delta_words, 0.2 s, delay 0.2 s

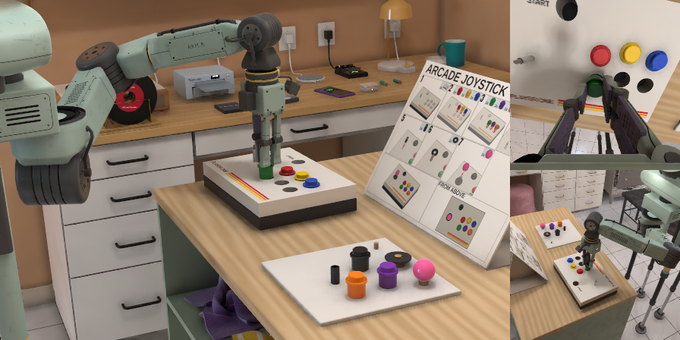R -3 496 1629, 0 100 0, 55 0 -83, 23. Base. Camera 602, -1 31 95, 100 5 0

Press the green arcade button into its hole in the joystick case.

R down 25 tipaway 0 close 22
